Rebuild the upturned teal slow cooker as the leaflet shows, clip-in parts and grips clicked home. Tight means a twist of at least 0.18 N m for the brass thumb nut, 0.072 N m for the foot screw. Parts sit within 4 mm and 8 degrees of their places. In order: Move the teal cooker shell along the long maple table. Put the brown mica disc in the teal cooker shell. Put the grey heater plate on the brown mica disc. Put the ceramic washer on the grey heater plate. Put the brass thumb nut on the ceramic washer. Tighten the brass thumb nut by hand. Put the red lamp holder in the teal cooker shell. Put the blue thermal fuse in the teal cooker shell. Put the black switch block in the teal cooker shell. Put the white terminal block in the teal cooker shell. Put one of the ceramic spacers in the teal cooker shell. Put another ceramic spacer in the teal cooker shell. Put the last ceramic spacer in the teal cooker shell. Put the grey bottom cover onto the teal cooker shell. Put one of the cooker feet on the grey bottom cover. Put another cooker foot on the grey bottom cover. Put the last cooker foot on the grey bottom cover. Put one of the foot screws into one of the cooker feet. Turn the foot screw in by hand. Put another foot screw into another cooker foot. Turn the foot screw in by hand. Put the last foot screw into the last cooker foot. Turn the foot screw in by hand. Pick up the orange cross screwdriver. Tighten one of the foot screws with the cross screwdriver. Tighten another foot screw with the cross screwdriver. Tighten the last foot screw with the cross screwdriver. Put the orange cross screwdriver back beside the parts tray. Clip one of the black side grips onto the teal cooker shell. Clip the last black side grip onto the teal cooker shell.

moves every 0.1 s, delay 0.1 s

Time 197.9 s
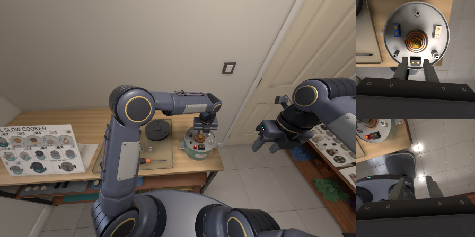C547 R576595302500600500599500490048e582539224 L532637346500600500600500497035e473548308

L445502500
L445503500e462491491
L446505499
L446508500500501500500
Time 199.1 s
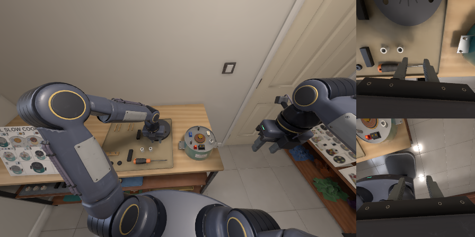C547 R576595303500600500599500490048e582539224 L467656346500600500600500494035e437542299

L473532499
L485528500
L494520499
L498512499
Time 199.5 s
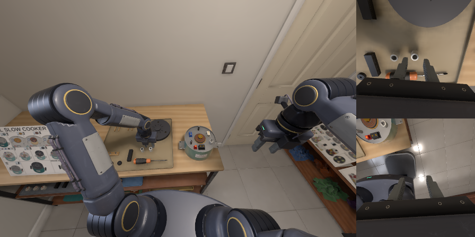C547 R576595303500600500599500490048e582539224 L457669346500600500600500494035e434547305

hold
hold
L500499499
hold
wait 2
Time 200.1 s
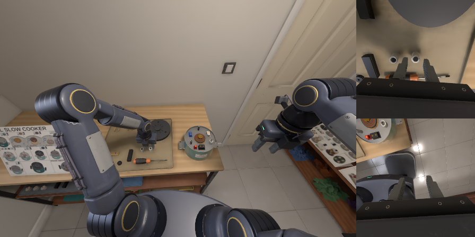C547 R576595302500600500599500490048e582539224 L457671346500600500600500494035e435548307

L501500499
hold
L501499499
hold
hold
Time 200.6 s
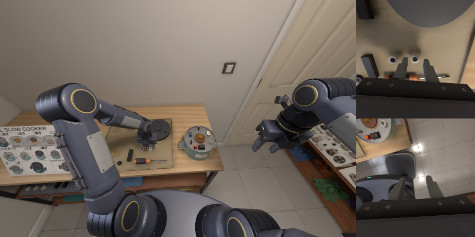C547 R576595303500600500599500490048e582539224 L457671346500600500600500494035e435548307

L499503499
L498507499
L498511499
L499512499
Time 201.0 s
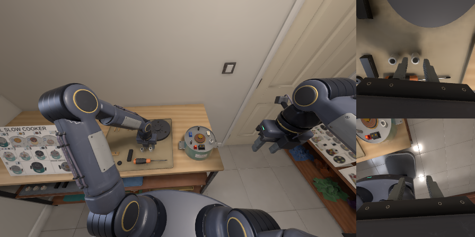C547 R576595303500600500599500490048e582539224 L457673346500600500600500494035e435549308

L500511500
L500509499
hold
L500501499
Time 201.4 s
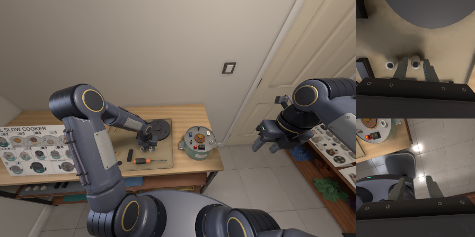C547 R576595302500600500599500490048e582539224 L457678346500600500600500494035e436552312

hold
L500500499500500500475
hold
L500499499
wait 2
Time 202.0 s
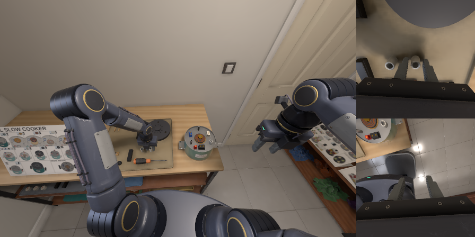C547 R576595302500600500599500490048e582539224 L457678346500600500600500494025e436552312

hold
hold
hold
L500493499
L500484499
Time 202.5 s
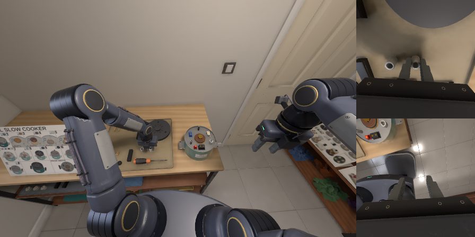C547 R576595302500600500599500490048e582539224 L457678346500600500600500494020e436552312

L504471500
L508460502
L516453505
L523454506
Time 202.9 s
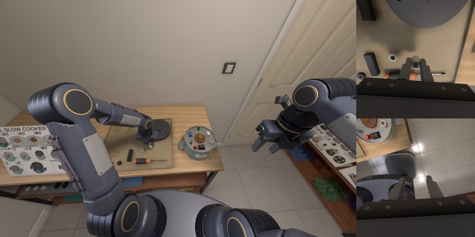C547 R576595302500600500599500490048e582539224 L459664347500600500600500494020e435546304

L531457508
L537459510500499500500
L539464511
L542465512
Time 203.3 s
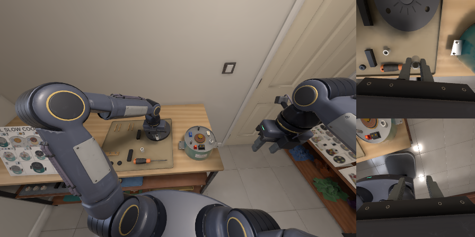C547 R576595303500600500599500490048e582539224 L473646351500600500600500495020e438542298

L543470512
L546472513500499500500e519505513
L547478514
L548483514
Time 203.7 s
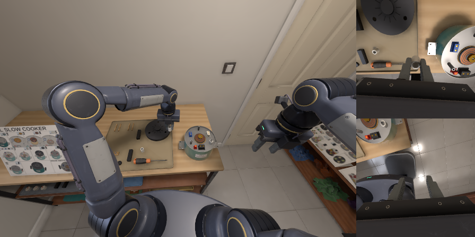C547 R576595303500600500599500490048e582539224 L492633357499600500600501496020e445542301

L551488514
L552492514501499499500
L552497515
L552499515
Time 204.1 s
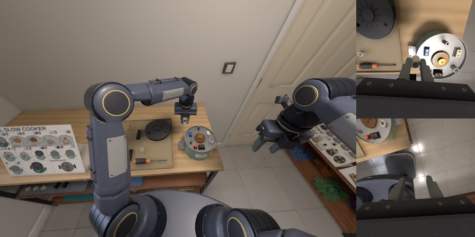C547 R576595302500600500599500490048e582539224 L514629364500600500600500497020e459547309

L549501514
L543503512
L528507508
L512511504500499500500
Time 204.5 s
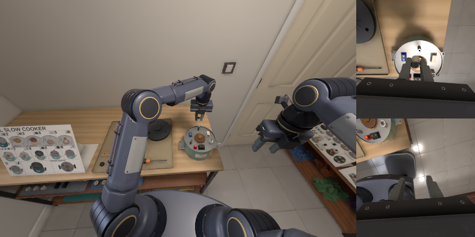C547 R576595302500600500599500490048e582539224 L533630370500600500600500497020e475557316

L501507501
L499503499
hold
hold
hold
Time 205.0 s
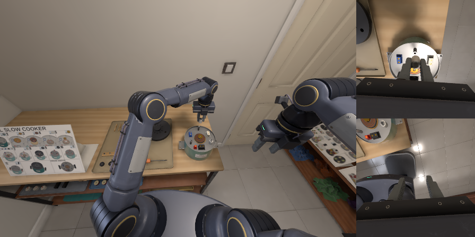C547 R576595302500600500599500490048e582539224 L535633370500600500600500498020e479560318

hold
L498499499
L497499499
hold
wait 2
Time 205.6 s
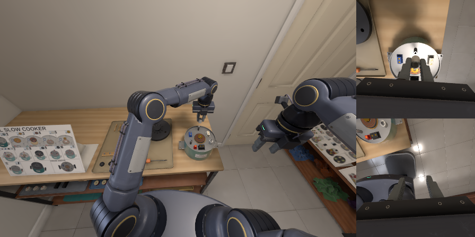C547 R576595302500600500599500490048e582539224 L535633370500600500600500498020e478559318

L499504499
L499510499
L499517499
L499520499
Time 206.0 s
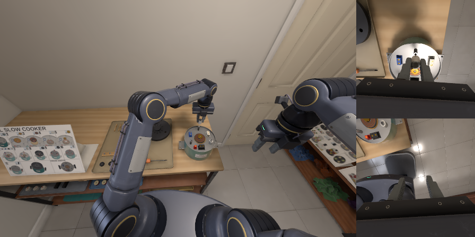C547 R576595302500600500599500490048e582539224 L535636370499600500600501498020e478560318

L498517499
L498511499501500499500
L499507499
L499505499
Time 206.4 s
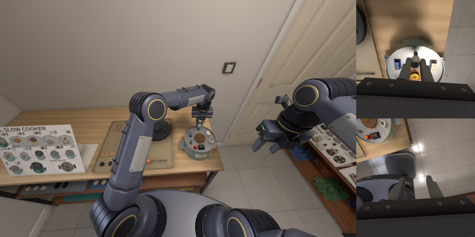C547 R576595302500600500599500490048e582539224 L534643370500600500600500498020e478561320

L499503499
hold
hold
hold
L499504499
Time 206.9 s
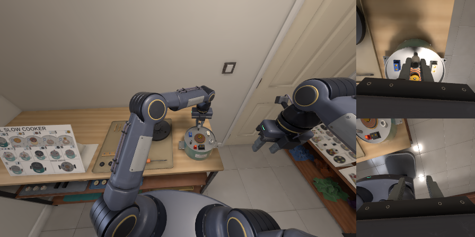C547 R576595302500600500599500490048e582539224 L534644370500600500600500498020e479562320

L499510499
L499516499
L499518499
L499514499
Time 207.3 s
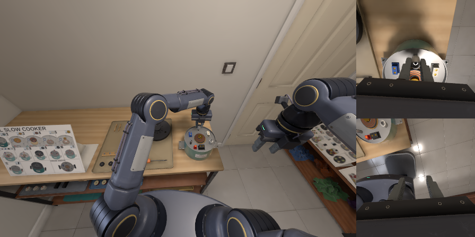C547 R576595302500600500599500490048e582539224 L534649370500600500600500498020e479563321

L499508499
hold
L499501499
hold
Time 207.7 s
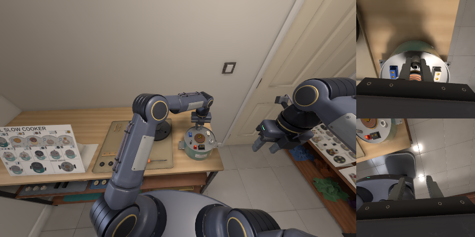C547 R576595302500600500599500490048e582539224 L534652370500600500600500498020e480564322

hold
L499500499500500500510
L499500499500500500506
hold
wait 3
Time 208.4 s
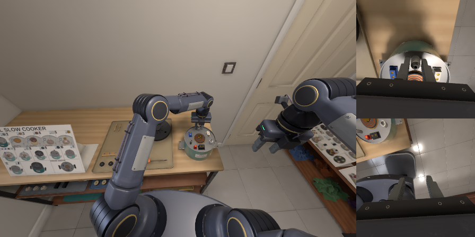C547 R576595302500600500599500490048e582539224 L534653370500600500600500498026e480564322

L499495499
L498489499
L495479498
L489468497
L477467493500500500508
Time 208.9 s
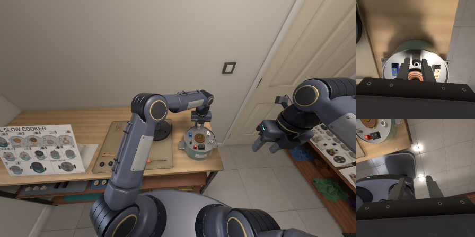C547 R576595302500600500599500490048e582539224 L534648370500600500600500498026e479562320

L462473489
L452486487e461478488
L447495486500501500500
L447502485
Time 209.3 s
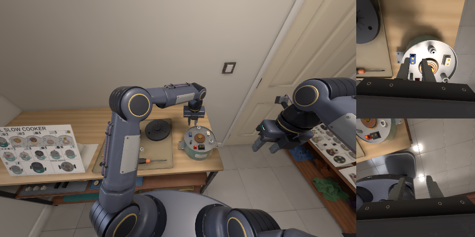C547 R576595302500600500599500490048e582539224 L517638366500600501600500498034e462551313

L447505485
L448508485
L448511485499501500500
L449513485
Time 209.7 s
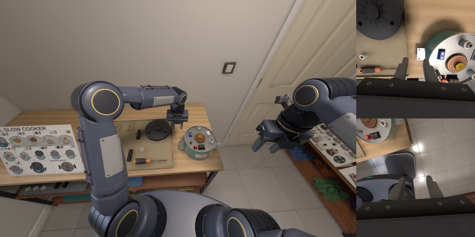C547 R576595302500600500599500490048e582539224 L498640360500600501600500497034e451546307

L449516486
L451518486
L452520486500501501500
L452521487
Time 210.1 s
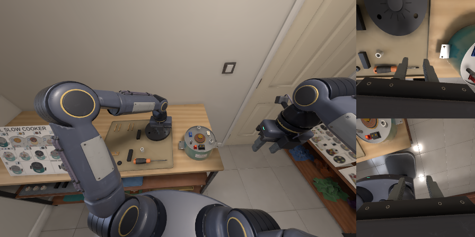C547 R576595302500600500599500490048e582539224 L477647354501600500600499496034e440543301

L452521486
L453521486
L454522487500501500500
L460525489
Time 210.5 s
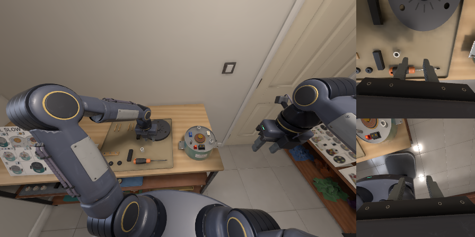C547 R576595303500600500599500490048e582539224 L457656349500600500600500495034e432543298

L471529491
L484527494
L493521497
L498512499
